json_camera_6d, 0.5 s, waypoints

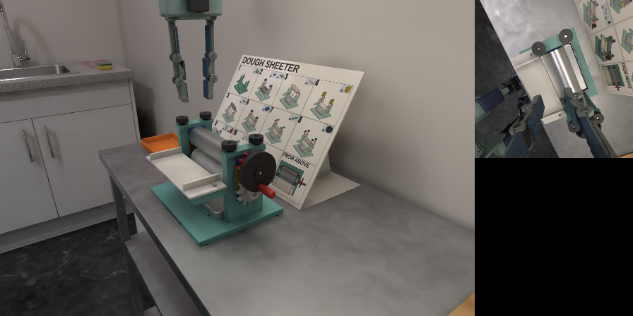R -77 -130 609, 2 92 39, 91 -18 38, 36. Base. Camera 1171, -2 -92 -40
{"arm": {"position": [-0.077, -0.130, 0.609], "rotation": [-0.424, -0.347, 0.836, 0.905, -0.179, 0.385], "gripper": 0.036}, "base": [0.000, 0.000, 0.000]}

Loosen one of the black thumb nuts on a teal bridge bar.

{"arm": {"position": [-0.111, -0.127, 0.678], "rotation": [0.210, -0.394, 0.895, 0.978, 0.069, -0.199], "gripper": 0.036}, "base": [0.000, 0.000, 0.000]}
